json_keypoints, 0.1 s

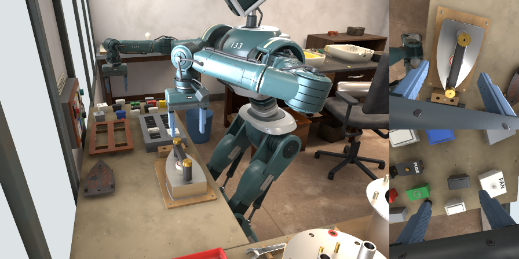R 505 -400 113, 1 0 -100, 100 -8 1, 72. L 399 297 195, 0 0 -100, 99 -11 0, 75. Base. Camera 649 979 560, -33 -83 -45, -93 37 0
{"right": {"points": [504.2, -399.2, 232.9, 459.3, -395.9, 112.5, 551.4, -403.5, 113.4]}, "left": {"points": [399.2, 296.3, 315.2, 446.5, 291.3, 195.3, 352.3, 302.0, 195.2]}, "base": [0.0, 0.0, 0.000]}

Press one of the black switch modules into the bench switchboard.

{"right": {"points": [512.8, -396.1, 198.9, 478.5, -392.5, 78.3, 551.3, -401.6, 79.6]}, "left": {"points": [399.4, 296.1, 315.2, 446.6, 291.1, 195.3, 352.5, 301.8, 195.2]}, "base": [0.1, -0.1, 0.000]}
